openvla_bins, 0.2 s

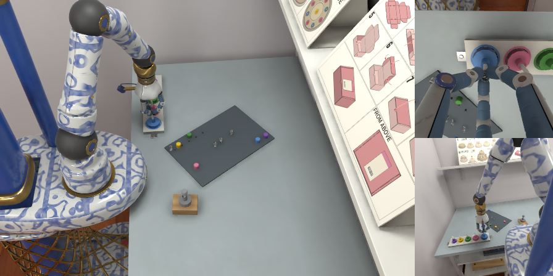R -204 -98 1580, -1 65 76, 40 -69 60, 7, tips 0 -9 146, 10 6 147, -12 7 146. Base. Camera 1220, 0 -65 -76

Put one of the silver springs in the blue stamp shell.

128 130 131 128 128 128 0 128 128 128 128 128 128 128 128 128 128 128 128
